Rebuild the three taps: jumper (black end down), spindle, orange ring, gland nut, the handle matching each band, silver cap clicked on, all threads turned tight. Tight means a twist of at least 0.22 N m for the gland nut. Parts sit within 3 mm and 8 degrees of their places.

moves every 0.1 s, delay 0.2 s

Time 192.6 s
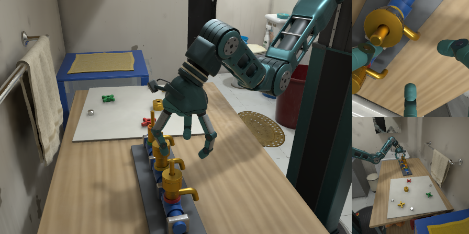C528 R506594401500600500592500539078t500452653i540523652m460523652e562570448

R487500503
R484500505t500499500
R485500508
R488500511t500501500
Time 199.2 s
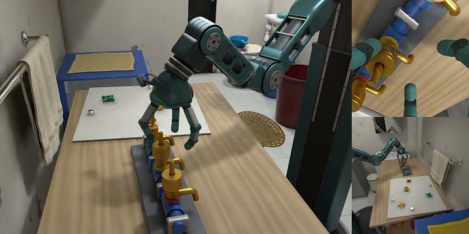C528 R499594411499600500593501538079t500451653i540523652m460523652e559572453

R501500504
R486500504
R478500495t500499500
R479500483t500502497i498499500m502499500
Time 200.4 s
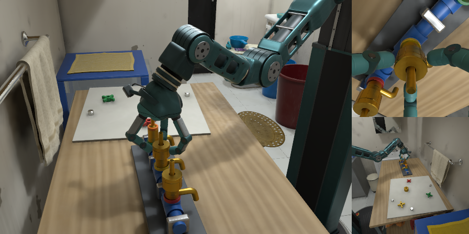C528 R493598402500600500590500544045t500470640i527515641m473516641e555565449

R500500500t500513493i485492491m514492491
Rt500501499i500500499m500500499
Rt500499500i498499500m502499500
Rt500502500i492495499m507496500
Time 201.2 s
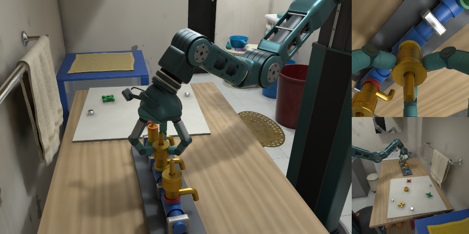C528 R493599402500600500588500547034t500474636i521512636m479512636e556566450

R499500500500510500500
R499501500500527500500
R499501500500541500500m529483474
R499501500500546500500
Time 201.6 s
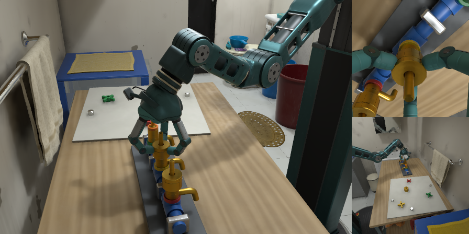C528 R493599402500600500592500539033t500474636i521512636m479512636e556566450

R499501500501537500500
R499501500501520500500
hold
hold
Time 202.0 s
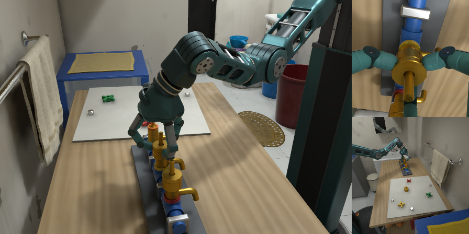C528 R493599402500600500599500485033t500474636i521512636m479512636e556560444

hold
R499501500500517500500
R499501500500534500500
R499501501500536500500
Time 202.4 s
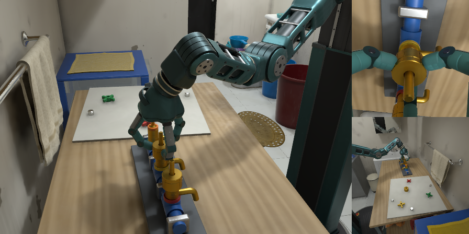C528 R493599402500600500597500475033t500474636i521512636m479512637e556558443

R499501501500529499500
R499501501500524499500
R499501501500522499500
R499501501500515500500
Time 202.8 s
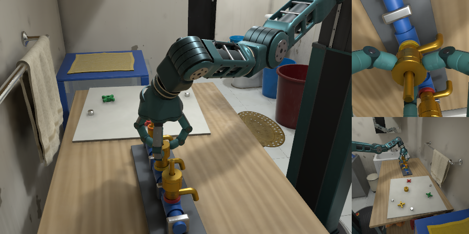C528 R493599402500600500579500439033t500474636i521512636m479512636e554548439

hold
hold
hold
R499500501t500512493i482490487m519490487
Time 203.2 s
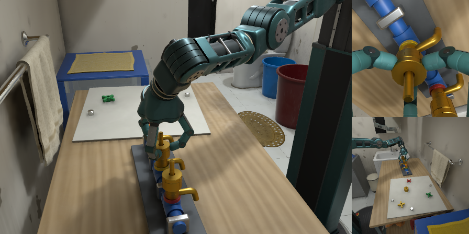C528 R493599402500600500567501426033t500474636i521512636m479512637e551536436

Rt500501499i498499499m502499499
Rt500499500i500500501m499500500
Rt500498500i501501500m499501500
R499500501t500497500i501501500m499501500
R499500501500498499500t500497500i502501499m498501500
R499500500500491499500t500496500i505503499m495503499
R500501500499483500500i505503499m495503499
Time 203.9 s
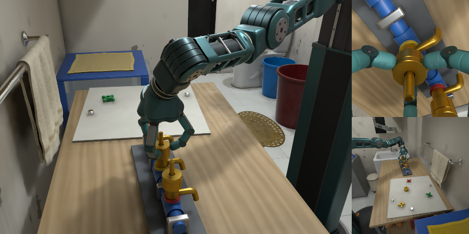C528 R493599402500600500567501426038t500472636i523513637m477513637e551536436

R501501500500479500500t500499500
R501500501500477500500i501501500m499500500
R500499499500470500500
R500501500500461500500
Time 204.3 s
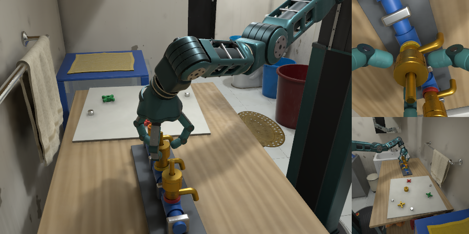C528 R493599403500600500580500440048t500468636i528516636m472516636e553547439

R500501500500455500500
R500501501500453500500
R500500501500453500500i499500500
R500500501500455500500
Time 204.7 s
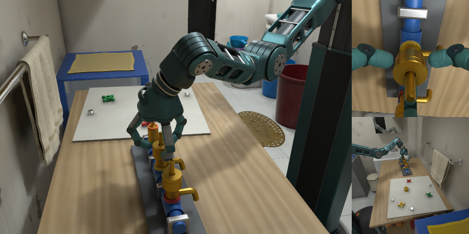C528 R493599402500600501599500487047t500469636i528516636m472516636e556560444

R500500500500468500500
hold
hold
Ri499499500m501499500
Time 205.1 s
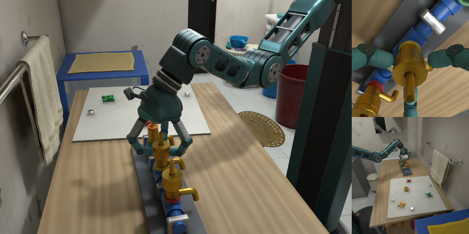C528 R493599402499600501588500547047t500469636i527516636m473516636e556566450

Rt500504500i496498500m504498500
R500500501500500500500
Rt500504500i496498500m504498500
Rt500504500i496498500m504498500
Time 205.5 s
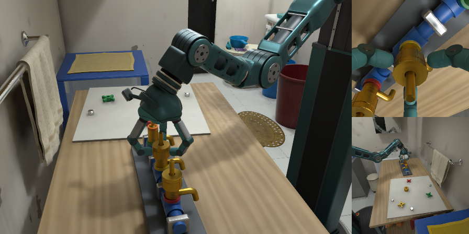C528 R493599402500600501588500547042t500471636i525515636m474515636e556566450

Rt500499500i496498500m501499500
Rt500501500i497499499m503498499
Rt500510495i486492491m514492491
Rt500519488i477487481m524486481
Rt500521485i474485476m527484476
R500500500500501500500t500521486i474485477
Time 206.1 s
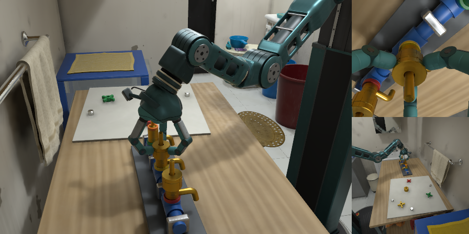C528 R493599402500600501588500547034t500474636i521512636m478513636e556566450

R500500500500515500500
R500500500500532499500
R500500500500543499500
R500500500500545500500
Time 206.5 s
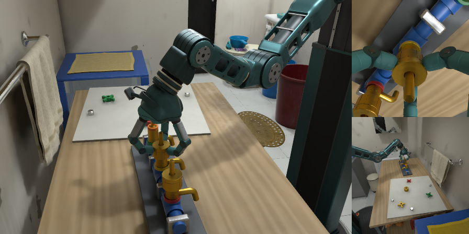C528 R493599402499600500594500535034t500474636i521512636m478513636e556566449

R499500500500532500500
R499500500500515500500
hold
hold
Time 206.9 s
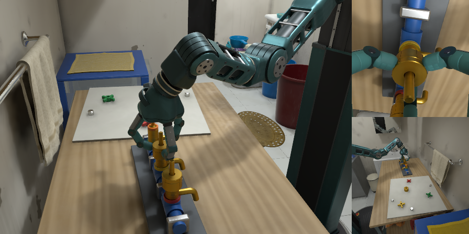C528 R493599402500600501599501484034t500474636i521512636m478513636e556560444

R499500500499518499500
R499500500499535499500
R499500500500536500500
R499500500500528500500
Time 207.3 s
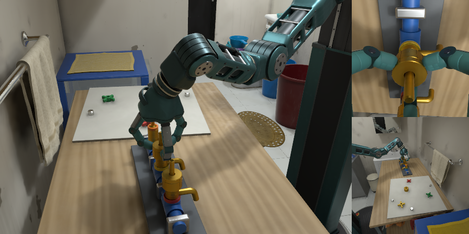C528 R493599402500600500594500467034t500474636i521512636m478513636e556558443

R499500500499524499500
R499500500499522499500
R499500501499515500500
hold
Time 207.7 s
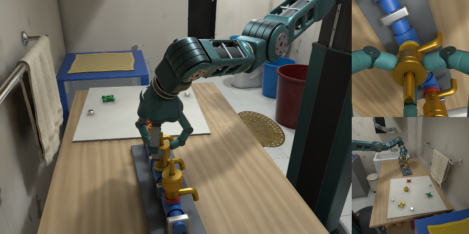C528 R493599402500600501571500430034t500474636i521512636m478513636e552539437

hold
R500499501t500517489i478487483m522487483
Rt500507496i490494495m510494495
Rt500499500i500500501m501500500
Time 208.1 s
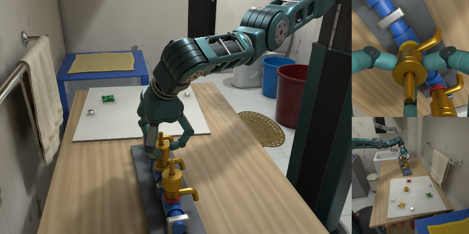C528 R493599402500600500568500426034t500474636i521512636m478513636e551537436

Ri501500500m499500500
Rt500498500i502501500m499501500
R499500500500499500500t500497500i502501499m499501499
R499500500500491499500t500495500i504503500m497502499
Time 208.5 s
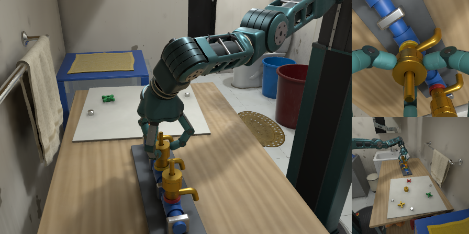C528 R493599402500600500567500426037t500473636i522513637m476514637e551538436

R500500500500483500500t500496500i505503500m497502499
R501501501500479500500t500498500
R501500500500477500500i501501500
R500500500500470500500
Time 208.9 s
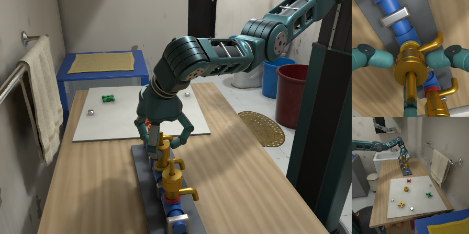C528 R493599402500600500580500440046t500468636i527516636m473516636e553548439

R500501500500461500500
R500501500500455500500
R500500500500453500500
R500500500500453500500
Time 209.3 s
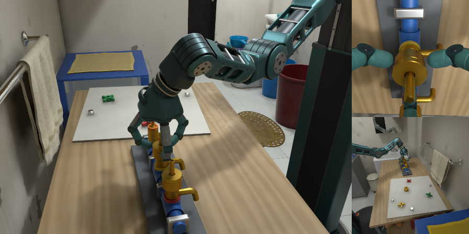C528 R493599402500600501599500488047t500468636i527516636m473516636e556560444

R499500501500455500500
R499500501500469500500
R499500501499486500500
hold
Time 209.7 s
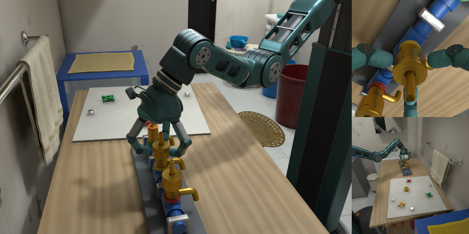C528 R493599402500600501591500542047t500468636i527516636m473516636e556565449

R500501500500500500500t500501500i499499500m501499500
Rt500504500i496498500m504498500
hold
R500499500t500505500i496498500m504498500
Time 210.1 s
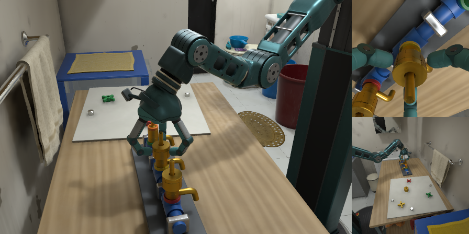C528 R493599402500600500588500548046t500469636i527515636m473516636e556566450

Rt500504500i496498500m504498500
Rt500504500i496498500m504498500
Rt500500499i498499499m502499499
Rt500509494i486492491m513492491
Rt500517488i477487481m523487481
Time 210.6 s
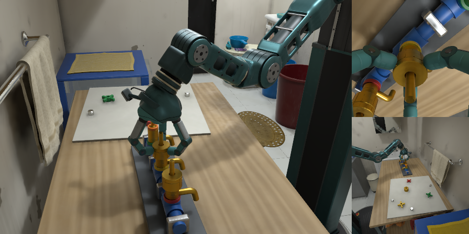C528 R493599402500600500588500548036t500474637i522513637m477513637e556566450

Rt500521486i473485476m527485477
R500499500500501500500i474485477
R500500500500515500500
R501500500500533500500
R501500500500544500500
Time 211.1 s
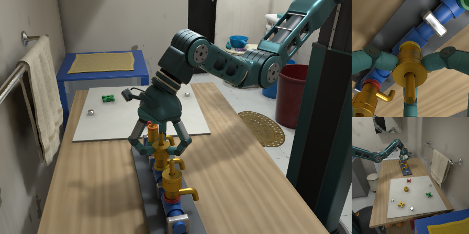C528 R493599402500600500588500547034t500475635i521512636m478513635e556566450

R500500500500546500500
R500499500500533500500
hold
R500500500500505500500
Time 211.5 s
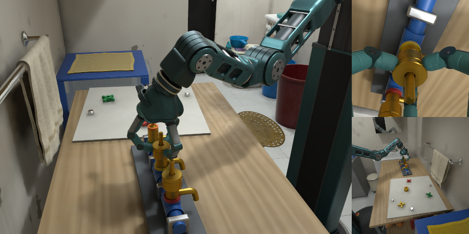C528 R493599402500600500600500497034t500475636i521512636m478513636e556561445

hold
hold
R500500500501522500500
R500500500501538500500
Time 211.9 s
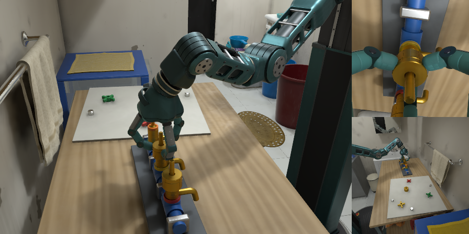C528 R493599402500600500599500485034t500475636i521512636m478513636e556560444

R500500500500531500500
R500501500500514500500
hold
R499501501
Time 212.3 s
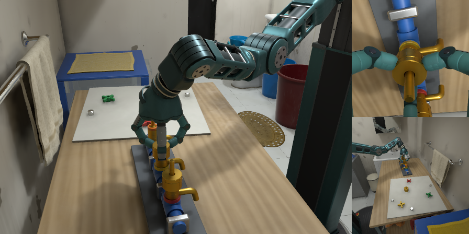C528 R493599402500600500588500452033t500475636i521512636m478512635e554552440

Rt500516489i479488484m521488484
R499500501t500506497i492495496m508495496
Rt500499500i500500501m500500501
Rt500498500i501501500m499500500
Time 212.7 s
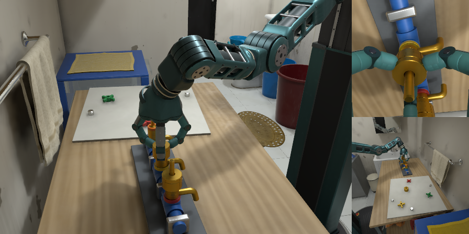C528 R493599402500600501587501452033t500475636i521512636m478512635e554552440

Rt500498500i502501500m499501500
Rt500498500i502501500m499501499
Rt500495500i505503500m496502499
R500500500i507504500m495503500
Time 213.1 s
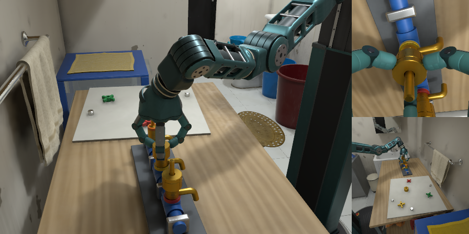C528 R493599402500600500587500451038t500472636i522513636m476514637e554551440

R500498500i505503500m495503501
R501492499m498501500
R500484500
R500472501
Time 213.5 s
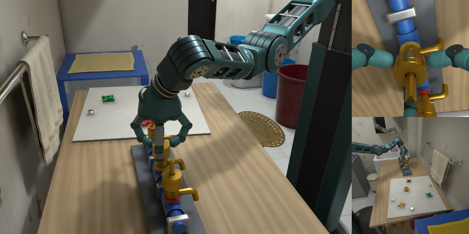C528 R493599403500600500587500450049t500468636i528516636m471517637e554551440

R500462506m501500500
R499459519
R497463534
R496478547
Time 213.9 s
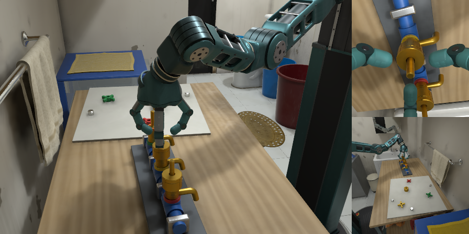C528 R493586404500600500587500450049t500468636i528516636m472516636e553549440

R495493555
R496506558
R496511558501499499500
R496515556
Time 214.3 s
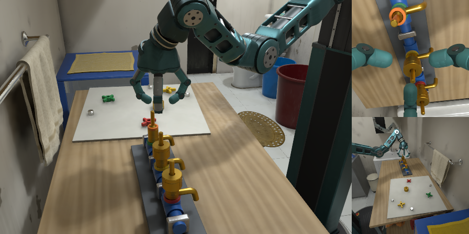C528 R491579424500600500587500450049t500468636i528516636m472516636e550559451

R496517555
R495519555500500500500
R495519556
R495519556
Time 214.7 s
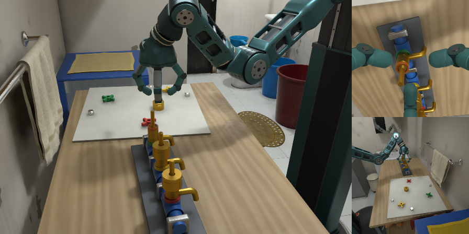C528 R490584444500600500587500451049t500468636i528516636m472516636e550568461

R496518556
R496518555
R496518555
R496519555
